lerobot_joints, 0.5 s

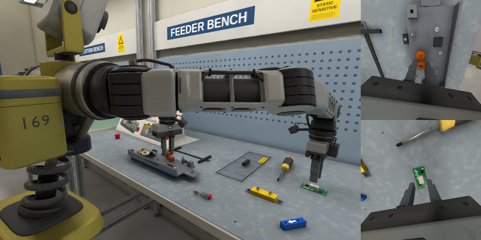R joints 92 58 -111 48 -76 76 -89, 497 -537 47, 0 0 -100, 98 -21 0, 31. L joints 99 5 -110 94 -82 70 -28, 384 -42 58, 0 0 -100, -92 40 0, 20. Torso joints 426. Base. Camera -221 -506 343, 82 54 -20, 55 -83 0
{"right_j1.pos": 92.0, "right_j2.pos": 57.8, "right_j3.pos": -111.2, "right_j4.pos": 48.4, "right_j5.pos": -75.9, "right_j6.pos": 76.2, "right_j7.pos": -89.1, "right_grip.pos": 29, "left_j1.pos": 99.2, "left_j2.pos": 4.7, "left_j3.pos": -110.2, "left_j4.pos": 93.8, "left_j5.pos": -81.6, "left_j6.pos": 70.2, "left_j7.pos": -27.6, "left_grip.pos": 19, "t1.pos": 426.3, "forward.pos": 0.0, "left.pos": 0.0, "turn_left.pos": 0.0}

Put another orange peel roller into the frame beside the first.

{"right_j1.pos": 92.0, "right_j2.pos": 57.7, "right_j3.pos": -111.2, "right_j4.pos": 48.4, "right_j5.pos": -75.8, "right_j6.pos": 76.2, "right_j7.pos": -89.1, "right_grip.pos": 29, "left_j1.pos": 97.7, "left_j2.pos": 4.4, "left_j3.pos": -111.3, "left_j4.pos": 93.3, "left_j5.pos": -83.0, "left_j6.pos": 69.0, "left_j7.pos": -27.3, "left_grip.pos": 0, "t1.pos": 426.3, "forward.pos": 0.1, "left.pos": 0.1, "turn_left.pos": 0.0}
